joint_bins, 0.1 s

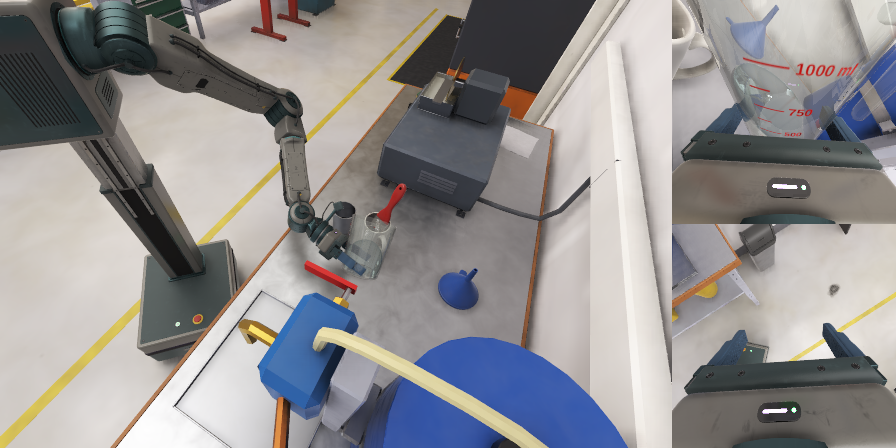R joints 17 113 133 -77 61 26, 437 -380 1399, 49 11 -87, 29 -96 4, 110. L joints -21 52 98 -35 -45 -36, 495 668 1019, 74 63 -26, 59 -41 70, 108. Torso joints 927. Camera 853 444 1719, -57 22 -79, 29 96 6

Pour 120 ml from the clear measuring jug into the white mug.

128 128 128 128 128 128 255 127 129 128 127 129 137 227 128
